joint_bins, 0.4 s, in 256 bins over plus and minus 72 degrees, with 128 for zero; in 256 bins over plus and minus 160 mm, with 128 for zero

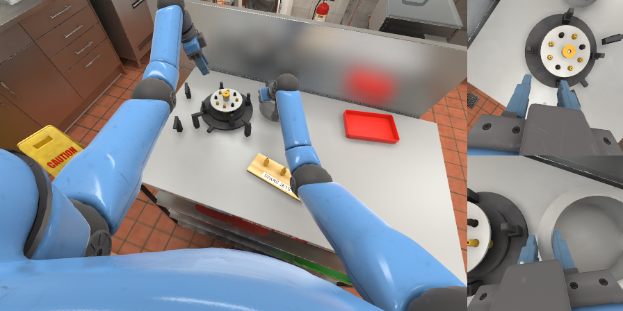R joints -17 43 60 6 -66 -10, 769 21 981, 55 27 -79, 44 -90 0, 27. L joints 10 67 42 19 -104 -74, 756 266 1104, 11 -31 -95, -94 -35 0, 44. Torso joints 696. Base. Camera 98 15 1606, 50 10 -86, 21 -98 0

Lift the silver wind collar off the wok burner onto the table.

128 129 126 127 129 129 56 123 136 118 124 122 103 119 128 128 128 128
